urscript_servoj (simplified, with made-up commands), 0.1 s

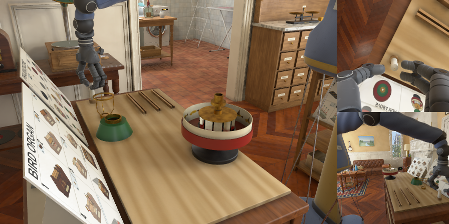R joints 98 29 -127 49 -69 26 -8, 1005 -464 82, 0 0 -100, -51 86 0, 35, tips 0 -29 158, 15 27 159, -15 28 160. Torso joints 738. Camera 1069 731 493, -30 -86 -42, -94 33 0
servoj([1.7190, 0.5010, -2.2144, 0.8474, -1.2009, 0.4592, -0.1393])
rq_move(197)
set_thumb([0.000, -0.029, 0.158])
set_index([0.015, 0.027, 0.159])
set_middle([-0.015, 0.028, 0.160])
set_torso([0.738])

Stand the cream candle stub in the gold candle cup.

servoj([1.7003, 0.5023, -2.2087, 0.8467, -1.1853, 0.4473, -0.1337])
set_thumb([0.000, -0.030, 0.158])
set_index([0.015, 0.027, 0.160])
set_middle([-0.015, 0.028, 0.159])
